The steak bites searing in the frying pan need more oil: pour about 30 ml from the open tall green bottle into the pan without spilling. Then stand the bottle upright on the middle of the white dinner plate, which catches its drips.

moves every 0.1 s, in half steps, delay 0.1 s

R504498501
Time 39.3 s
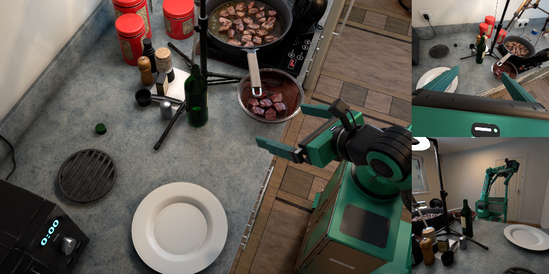C559 R547682371452563560578500563128e661643364

R504500506
R499506510e486496510
R491516520e489496515
R482526528502498501500e489496520
R474538542502496501500e492494523
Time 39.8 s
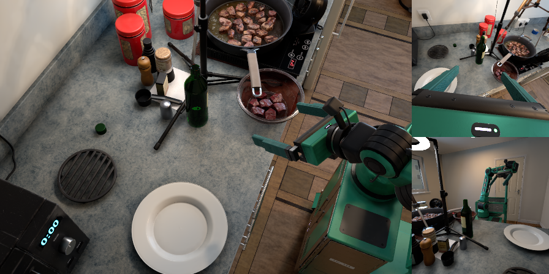C559 R545685374452563561578500562128e661643365

R466548552e493496521
R460554558500496500500e490496511
R457554560499496502500e486498504
R458556562499496502500e478498497
R458558562499494502500e469500492
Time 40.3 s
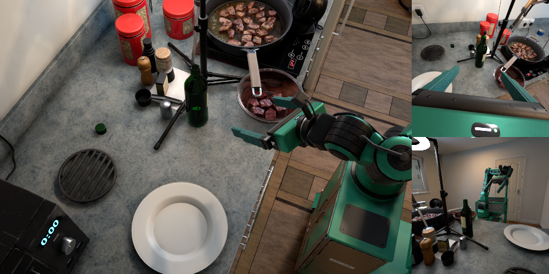C559 R534699389450563560577499564128e664643366

R457556560e458500486
R456556561499494502500e446500480
R458558562502494501500e434496497
R461556561e420490524
R462552557499496502500e417490534
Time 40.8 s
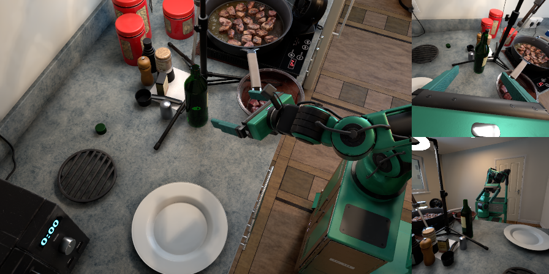C559 R522715406448562559575499567128e659645359

R469542549499496502500e427496518
R474534542e433506486
R475534538500496500500e434510476
R480530534
R487520525499498502500
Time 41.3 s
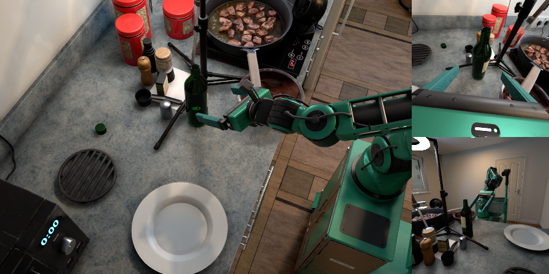C559 R512728419447562558573499568128e646644361

R493510515
R501500504
R504496499
hold
hold
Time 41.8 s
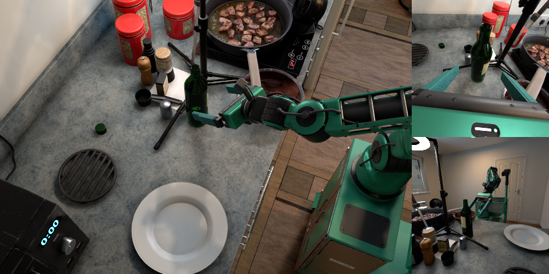C559 R509731422446562557573500569128e641644361

hold
hold
R508490496
R510488495
R509488497
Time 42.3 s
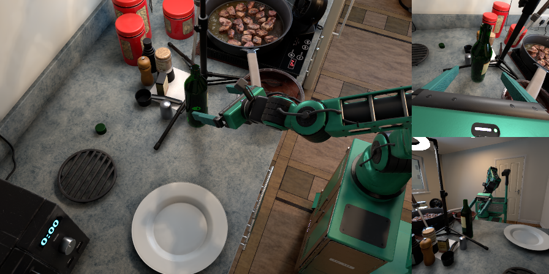C559 R509731422446562557573500569128e641644361

hold
hold
hold
R501498503
R493508508
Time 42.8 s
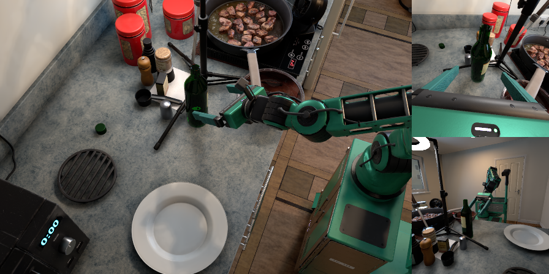C559 R509730422446562557572500569128e642644361

R482520522
R470532532500498500478
R463542542
R458548545
R461544542
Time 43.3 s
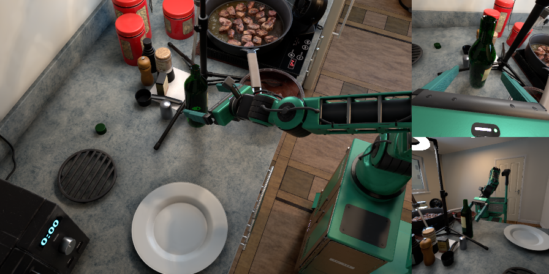C559 R501740431446562557572500569126e630648355

R467536537
R477524524
R487512515
R496502505
hold
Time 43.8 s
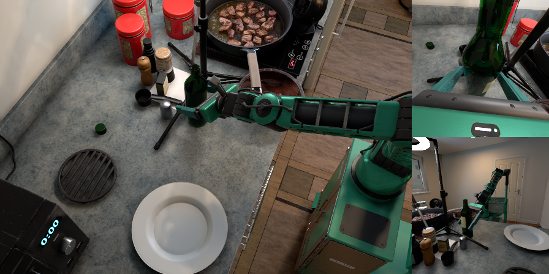C559 R493748439446562557572500569106e613654351

hold
R503494497500500500460
R503494497500500500460
R503496499501500503460
hold
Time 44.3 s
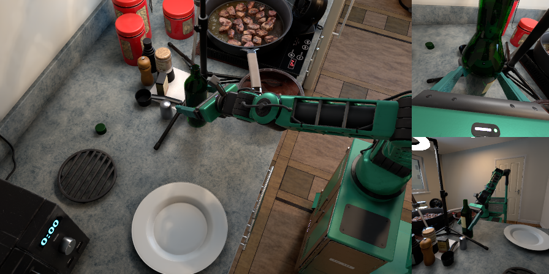C559 R493748439446562556572500569101e613654351

R503496497500500500460
R505494497500500500490
R503494497500500500490
R503494497500500500490
hold
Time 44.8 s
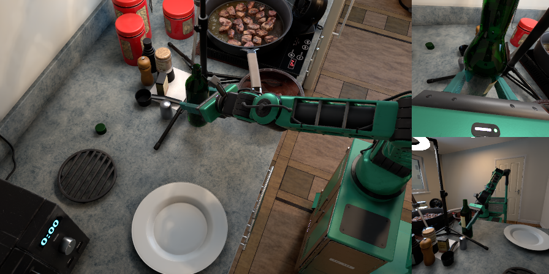C559 R493748439445562557572500569071e613654351

R503484497
R505470497
R510446495
R517426493
R523418487
